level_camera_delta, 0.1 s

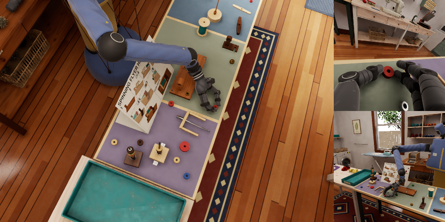R 317 1406 583, 53 48 -70, -66 -28 -70, 28, tips 0 -26 174, 15 27 178, -15 22 181. Base. Camera 1430, 3 93 36, 100 -3 0

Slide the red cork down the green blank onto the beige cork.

R500501500500500500484t500507503i500500500m500491497 B500500500
